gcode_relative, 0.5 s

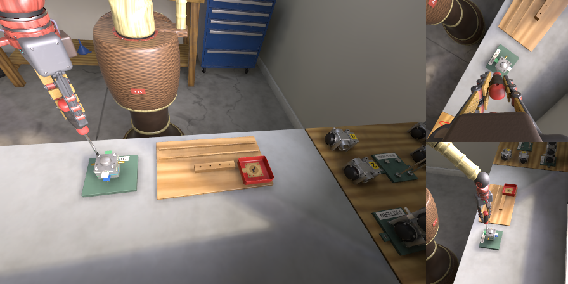R 591 -56 254, 1 0 -100, 76 65 1, 30. Camera 952 172 601, -61 17 -77, 12 98 13

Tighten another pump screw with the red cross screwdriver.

G91 G1 X0.6 Y1.1 Z-3.8 A0.4 B0.1 C-50.4 S21.5
